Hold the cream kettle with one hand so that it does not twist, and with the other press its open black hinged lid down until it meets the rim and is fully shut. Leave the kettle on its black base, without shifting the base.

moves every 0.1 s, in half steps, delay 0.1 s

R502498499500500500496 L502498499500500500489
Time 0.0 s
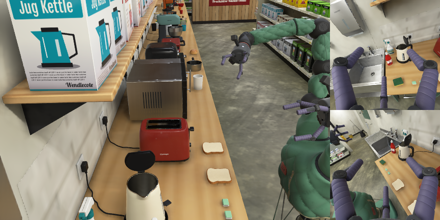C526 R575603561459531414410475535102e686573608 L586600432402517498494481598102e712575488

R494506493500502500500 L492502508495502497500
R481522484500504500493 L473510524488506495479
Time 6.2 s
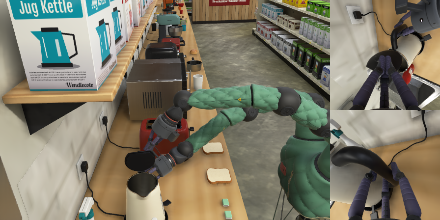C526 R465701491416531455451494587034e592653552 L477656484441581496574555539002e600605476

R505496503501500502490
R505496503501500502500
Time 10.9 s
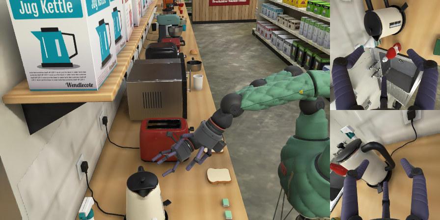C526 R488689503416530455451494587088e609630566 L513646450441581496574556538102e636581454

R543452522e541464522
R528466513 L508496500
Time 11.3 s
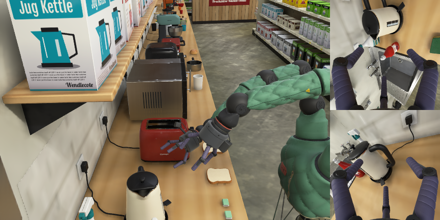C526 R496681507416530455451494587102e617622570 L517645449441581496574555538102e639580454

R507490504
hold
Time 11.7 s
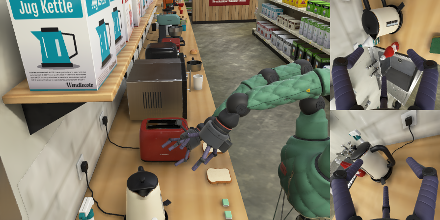C526 R497679508416531455451494587102e618621571 L517645449441581496574555538102e640580454

hold
hold
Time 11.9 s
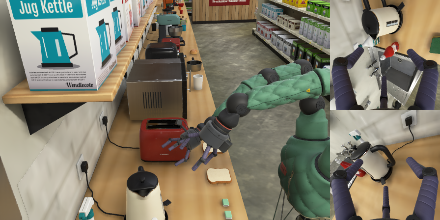C526 R497679508416531455451494587102e618621571 L517645449441581496574555538102e640580454

hold
hold
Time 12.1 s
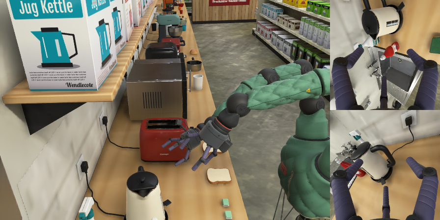C526 R497679508416531455451494587102e618621571 L517645449441581496574555538102e640580454

hold
hold
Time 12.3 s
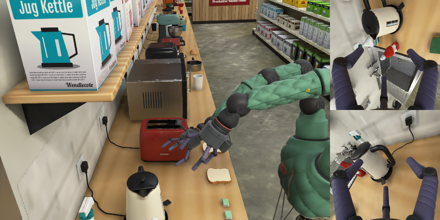C526 R497679508416531455451494587102e618621571 L517645449441581496574555538102e640580454

done
